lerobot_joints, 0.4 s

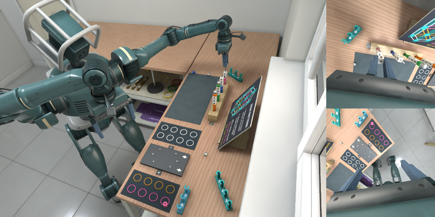R joints 133 13 -101 79 -49 98 -115, 416 -17 1100, 0 0 -100, 0 -100 0, 110. L joints 95 105 -76 82 91 -102 8, 272 661 938, 15 -4 -99, 50 -86 11, 16. Torso joints 272. Base. Camera 955 -133 1638, -63 35 -69, 59 80 -13
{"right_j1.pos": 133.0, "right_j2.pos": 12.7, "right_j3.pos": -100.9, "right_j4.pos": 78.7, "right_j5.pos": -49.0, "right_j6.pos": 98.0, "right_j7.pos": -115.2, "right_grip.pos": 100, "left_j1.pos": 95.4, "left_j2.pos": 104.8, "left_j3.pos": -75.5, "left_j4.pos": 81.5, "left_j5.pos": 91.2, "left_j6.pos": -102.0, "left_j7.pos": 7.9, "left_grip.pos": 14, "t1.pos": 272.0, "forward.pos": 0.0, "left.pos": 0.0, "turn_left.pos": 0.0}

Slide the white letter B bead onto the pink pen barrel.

{"right_j1.pos": 132.9, "right_j2.pos": 12.7, "right_j3.pos": -100.9, "right_j4.pos": 78.7, "right_j5.pos": -49.0, "right_j6.pos": 98.0, "right_j7.pos": -115.2, "right_grip.pos": 100, "left_j1.pos": 94.8, "left_j2.pos": 104.9, "left_j3.pos": -76.3, "left_j4.pos": 82.0, "left_j5.pos": 91.1, "left_j6.pos": -101.5, "left_j7.pos": 8.1, "left_grip.pos": 0, "t1.pos": 272.0, "forward.pos": -0.1, "left.pos": 0.0, "turn_left.pos": 0.0}
